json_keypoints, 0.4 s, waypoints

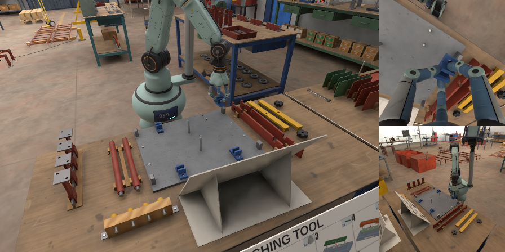R 267 228 122, 0 0 -100, 0 100 0, 20, tips 0 -11 145, 19 10 145, -19 10 145. Base. Camera 1151 -252 676, -76 27 -58, 36 93 -4
{"arm": {"points": [267.3, 228.4, 242.1, 267.0, 208.5, 122.1, 266.9, 248.2, 122.0], "thumb": [0.0, -10.9, 144.8], "index": [18.9, 10.0, 145.3], "middle": [-19.0, 9.6, 145.4]}, "base": [0.0, 0.0, 0.000]}

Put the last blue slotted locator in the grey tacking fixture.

{"arm": {"points": [267.5, 228.8, 242.8, 267.2, 216.1, 122.8, 267.1, 241.3, 122.8], "thumb": [0.0, 0.2, 139.6], "index": [-4.9, 1.6, 132.2], "middle": [6.0, -0.4, 131.4]}, "base": [-16.4, -49.1, -0.001]}
